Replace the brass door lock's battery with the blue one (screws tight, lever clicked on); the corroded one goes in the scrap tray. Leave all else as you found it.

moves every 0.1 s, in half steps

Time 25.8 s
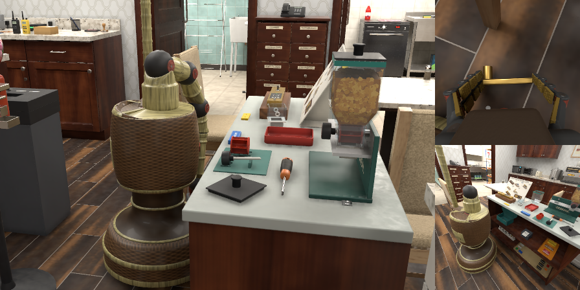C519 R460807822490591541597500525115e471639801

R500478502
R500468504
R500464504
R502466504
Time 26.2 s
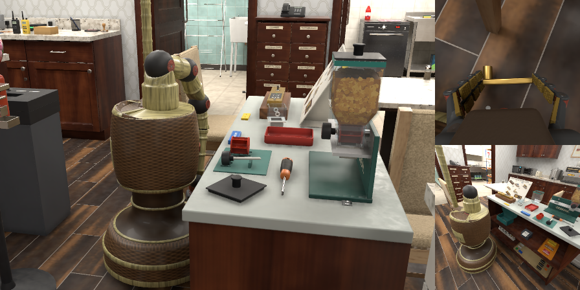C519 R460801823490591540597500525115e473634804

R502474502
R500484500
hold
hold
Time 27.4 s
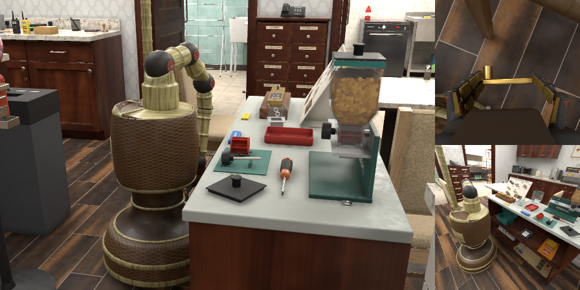C519 R469777821498595532597494524115e478610811

R533410488489502489500
R531408488489502489500
R531406488487502492500
R529404488487502492500
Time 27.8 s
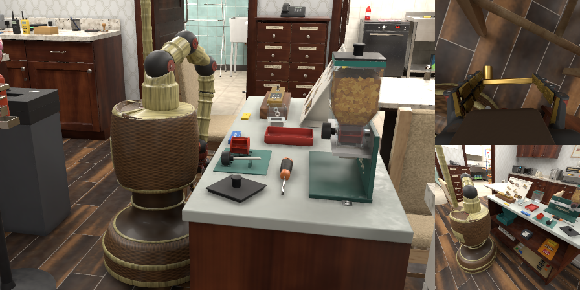C519 R476757818505597524597490523115e481588814

R525402489489502493500
R517398488489502495500
R513396488490504497500
R507392491490504499500
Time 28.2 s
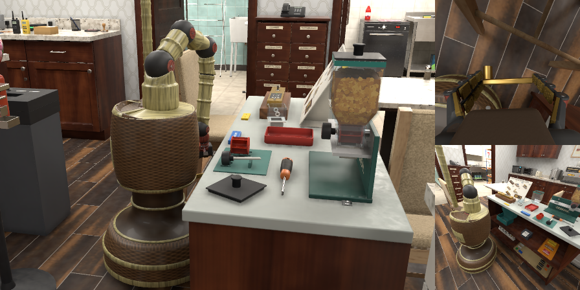C519 R480735816508598516597489522115e481565814

R501388494492504501500
R497386494492504503500
R497386494493504505500
R497386494493504505500
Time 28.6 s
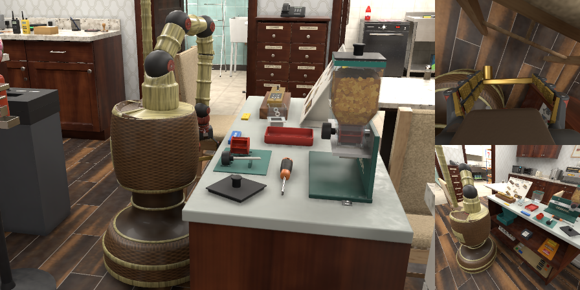C519 R480711815506599511598492520115e478540810

R498386496493504505500
R500386498493504505500
R502388502493504505500
R505388505493504505500
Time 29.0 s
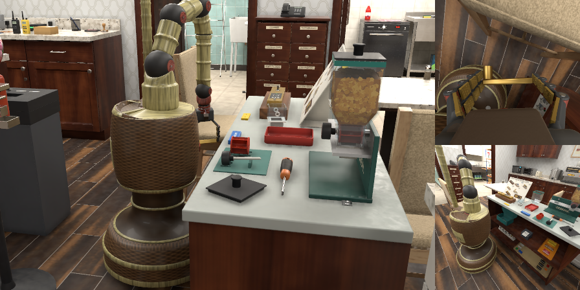C519 R480687815503600506598496517115e474516800

R507388509492504503500
R511388511493506505500
R514388512491506505500
R514388514493504505500
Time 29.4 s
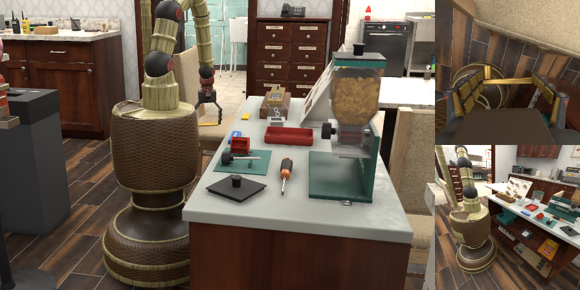C519 R483663817500600501599500514115e468496788

R514390514492504503500
R517392510490504503500
R523396505486504504500
R532406496482506504500
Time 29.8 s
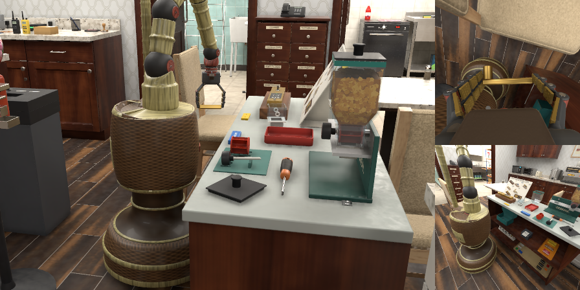C519 R487640819497600493599504511115e462483776

R543414487478504505500
R553420475472504505500
R562424466467502506500
R570426461463502507500
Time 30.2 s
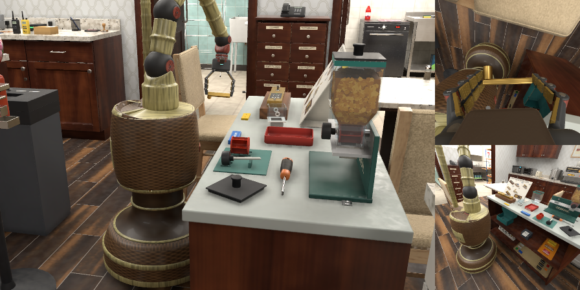C519 R500624813492596473599511507115e464480772

R575426456460502505500
R579424454460502505500
R579424452460500505500
R577432452460500505500
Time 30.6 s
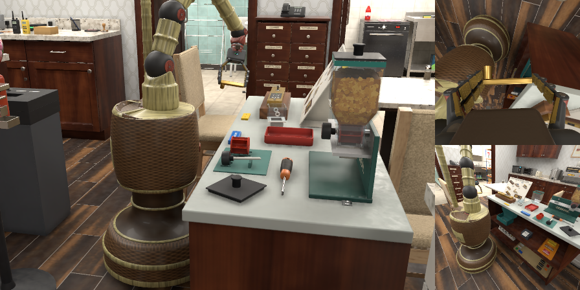C519 R517608803487584448599517503115e473483775

R572442451462500505500
R572450447464502502500
R570458443466500502500
R569468441468500504500
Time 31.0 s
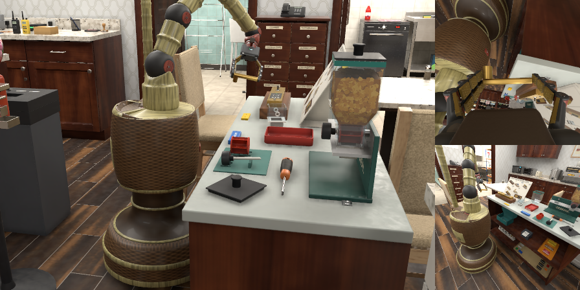C519 R533599792484568429598520497115e483489778

R567478439470500504500
R567484439470500504500
R565486440470500504500
R562486444472500503500
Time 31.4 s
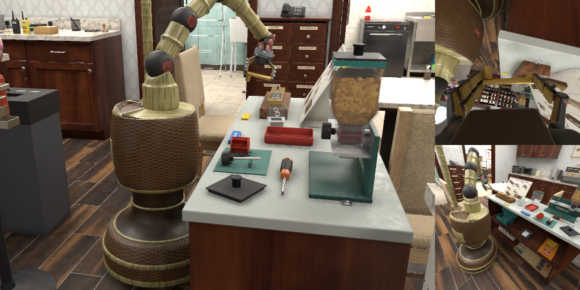C519 R547596779480551417597523491115e494498780

R556490449476498503500
R541506459482498500500
R524522469488498499500
R509536479
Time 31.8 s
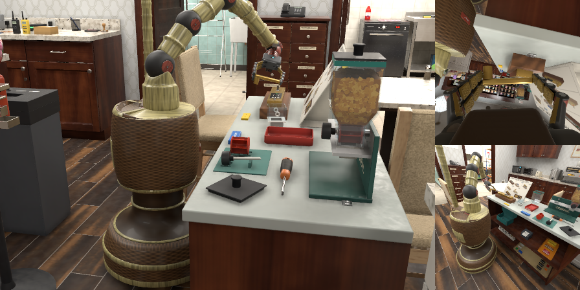C519 R555600772480541411597523489115e502506780

R500540484
R496536486
R497526490500500500500
R499514494
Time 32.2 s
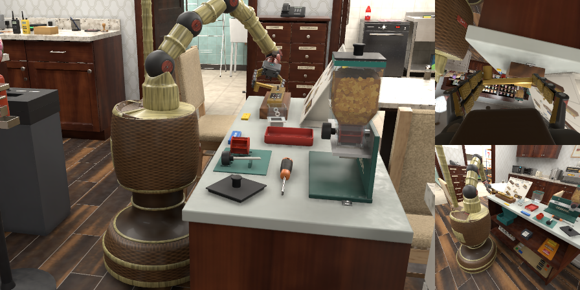C519 R555608769480541411597523489115e505509781

hold
R498496498
hold
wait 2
R500498498
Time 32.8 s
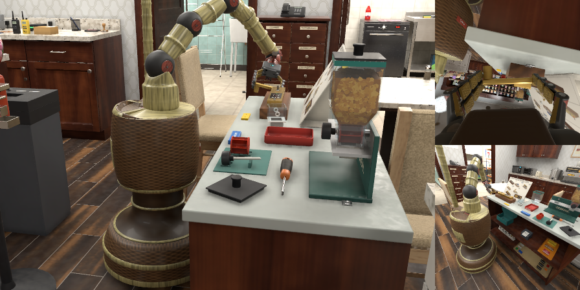C519 R555608769480541411597523489115e505510781

R500502498
R498506498
R498508498500500502500
R498508498
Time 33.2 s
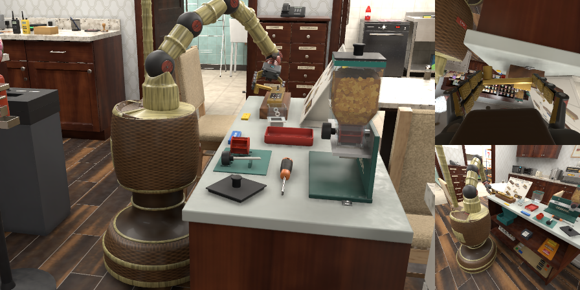C519 R555610769480541411597523489115e506511781

R498506498
R498506498
R500508498500500502500
R500506498
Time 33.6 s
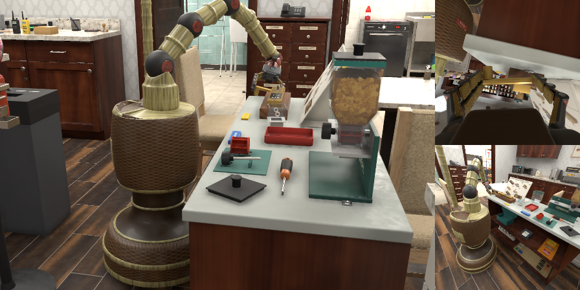C519 R555612769480541411596524489115e507513782

R498504498
R498502498
R498502498
R498502498
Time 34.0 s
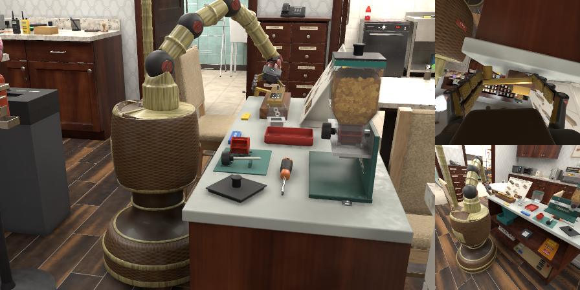C519 R555613769479541411596525489115e507514782

R498502498
R498502498
R498496498
hold
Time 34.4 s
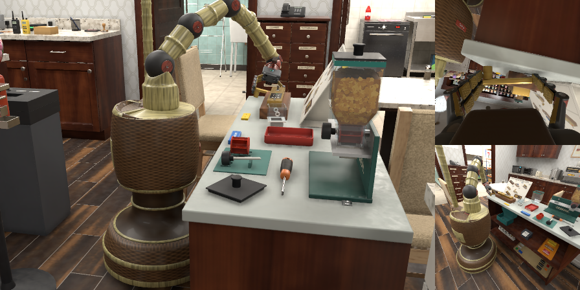C519 R555614769480540411596524489115e507514782

hold
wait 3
R498498500
R498500500
hold
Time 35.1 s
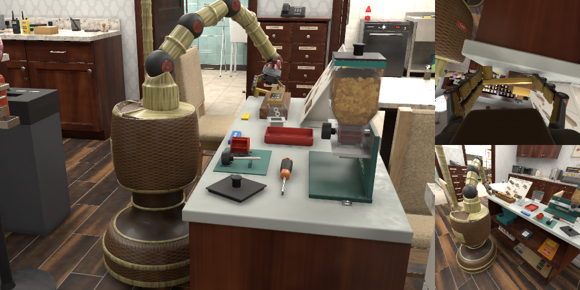C519 R555614769480540411596524489115e508514783

hold
R498500498502500500500
R498500498502500498500
hold
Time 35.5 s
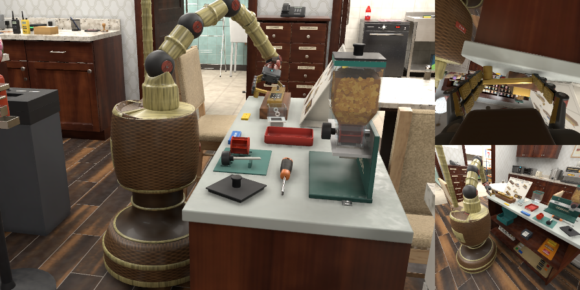C519 R555614769480541411597522489115e507514783

R498498498500498500500
hold
hold
R500498498500500502517
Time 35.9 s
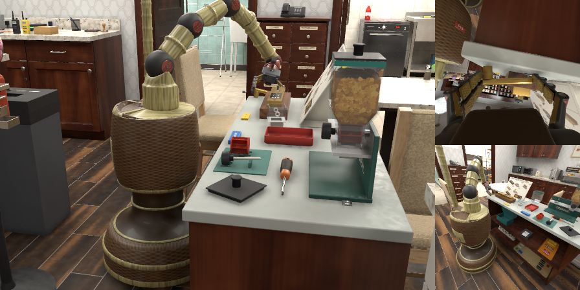C519 R555615769481541411597522489115e507514783

hold
hold
hold
hold
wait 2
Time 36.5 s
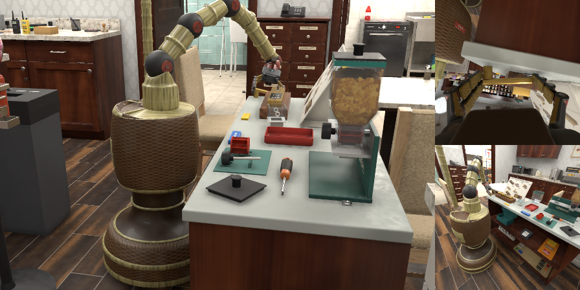C519 R555615770481540411597522489116e507514783

hold
R498498498
hold
hold
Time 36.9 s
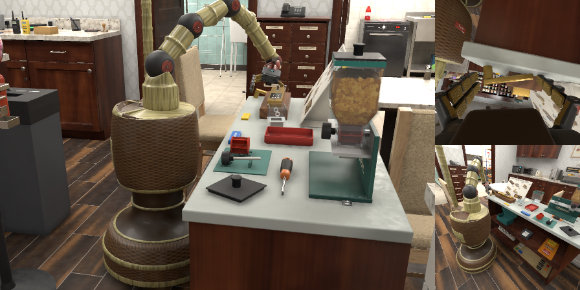C519 R555615770481541411597522489132e507514783

hold
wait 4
R497496494
hold
hold
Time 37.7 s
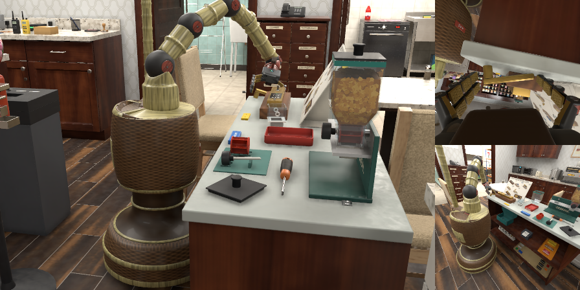C519 R555615769481541411597523489132e507514783

hold
R501490510
R503482522
R506476533
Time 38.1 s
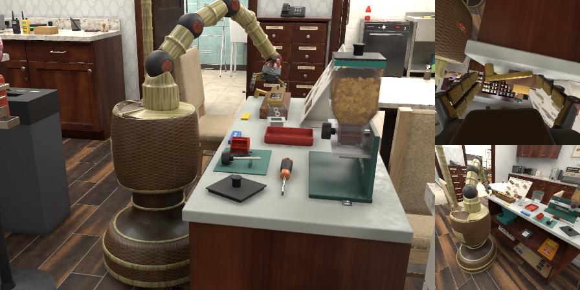C519 R555613772481541411597523489132e507514783

R509470539504502498500
R507456537513510488500
R503446528522518479460
R494442519533528470460
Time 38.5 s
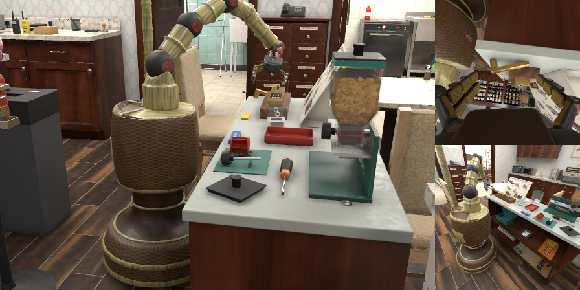C519 R557604780477553418597514482132e504509782

R488448516540534463460
R478458517543536460500
R470472518543536460460
R464482519543536460460
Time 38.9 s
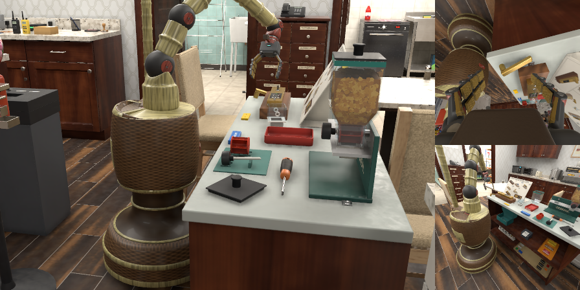C519 R552596784480582446590494457108e492490769

R462486519545536460460
R460488519545536460460
R460488517543536460466
R460488517543536460500
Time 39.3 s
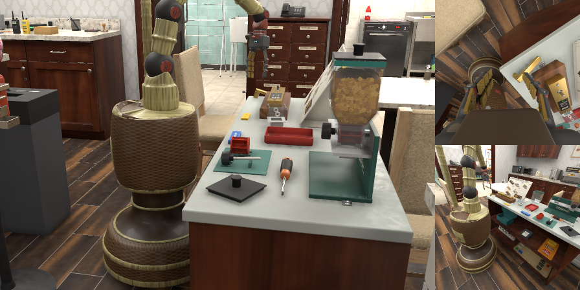C519 R544594789498598479572487431071e472474753

R460488517545536460500
R460486517545536460500
R462486517543534460500
R467488514536530465500
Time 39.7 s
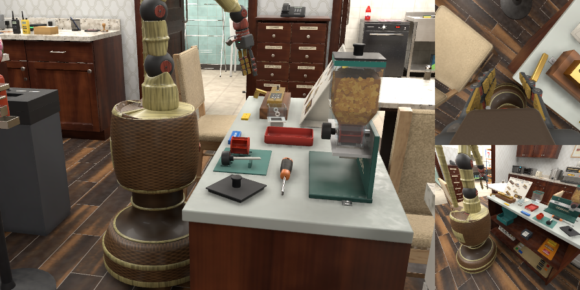C519 R535592793526596508547495412060e449467737

R473492511529524474500
R485494506516512486500
R494498501505504495500
R498498498
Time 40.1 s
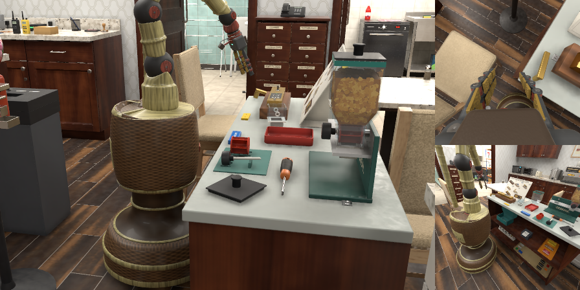C519 R533591794536592515539500408060e440466732

hold
hold
R498496498
R498492498
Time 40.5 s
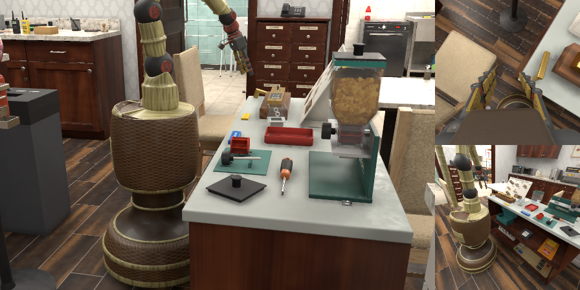C519 R533591794536592515539500408060e440466731

R500482498e504484503
R500466498e507466505
R498454498e507454505
R498446498e502452502
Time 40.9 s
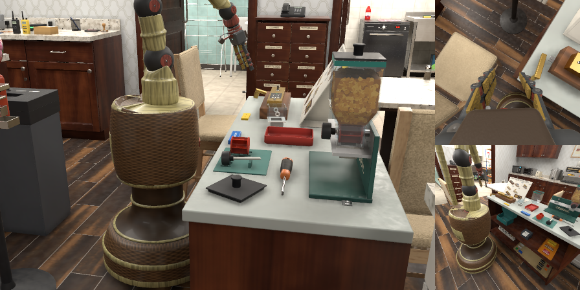C519 R533584794536592515539500408060e440460731

R498442498e500454498
R498446498e500456500
R498452498e504458501
R500456498e504458503
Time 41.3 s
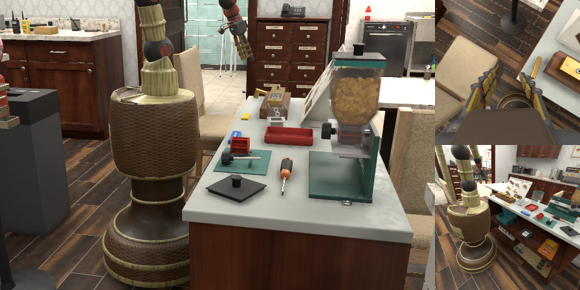C519 R533572794536592515539500408060e439450731

R500456498e504458503
R498456498e504458503
R498464498e509458507
R498480498e511472507
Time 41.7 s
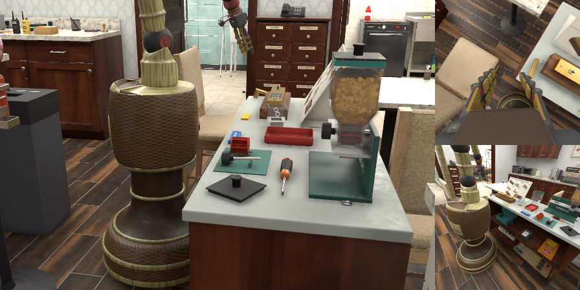C519 R533565794536592515539500408060e440440731

hold
hold
hold
hold
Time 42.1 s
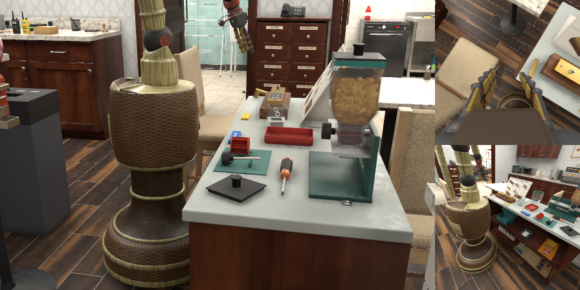C519 R533565794536592515539500408060e440439732

hold
B500499496
B500495486
B500490473
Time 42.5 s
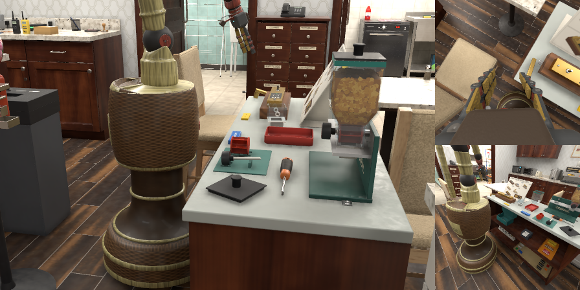C519 R535565790536592514537500407060e440439730

B500485459
B500481447
B500478438
R498496498 B500476432
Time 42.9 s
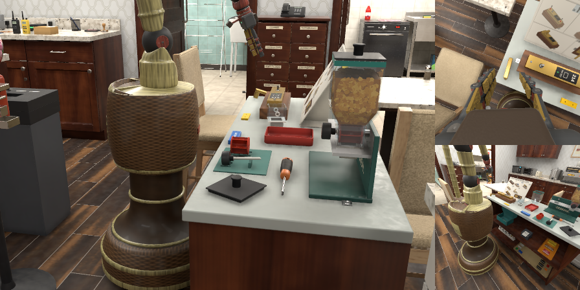C519 R544565762538592508520500402060e441439720

B500474428
B500473426
B500474427
B499476432
